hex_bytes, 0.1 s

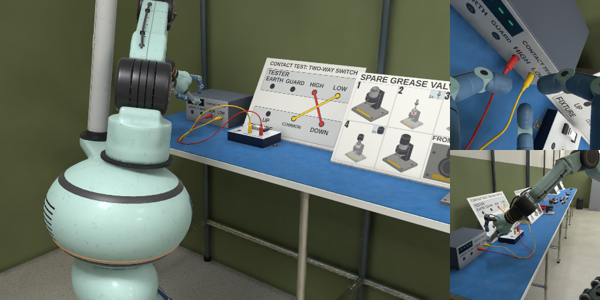R -107 388 1880, 56 64 53, 82 -34 -46, 30, tips 0 -23 133, 19 11 133, -20 11 132. Base. Camera 513, 0 30 95, 100 0 0

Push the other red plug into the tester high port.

80780A7EA800800800CA2800800800800800800800800800800800800
